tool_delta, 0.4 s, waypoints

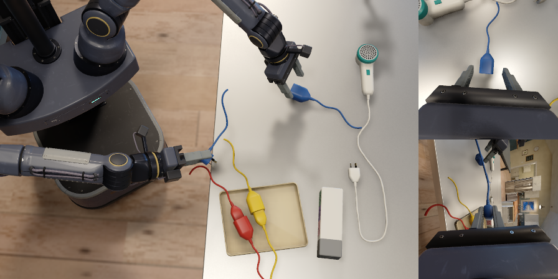R -64 1236 444, 88 37 29, 39 -92 -1, 19. L 182 1332 692, 41 89 -21, -45 -1 -89, 66. Camera 1401, -4 93 37, 100 4 0

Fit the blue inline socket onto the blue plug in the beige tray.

R499501499500500495481 L488497550501500500500
